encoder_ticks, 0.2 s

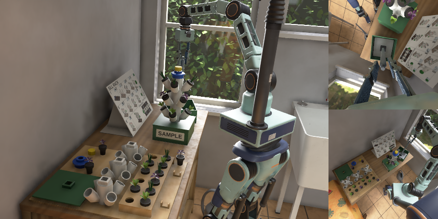R joints 19 36 24 68 -14 79 -165, 608 -51 357, 1 0 -100, 19 98 0, 34. Torso joints 439. Base. Camera -808 1241 790, 72 -59 -36, -62 -78 5
2264,2452,2319,2817,1891,2949,165,34,439,0,0,2048

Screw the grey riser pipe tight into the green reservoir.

2264,2452,2319,2817,1891,2949,165,14,439,0,0,2048
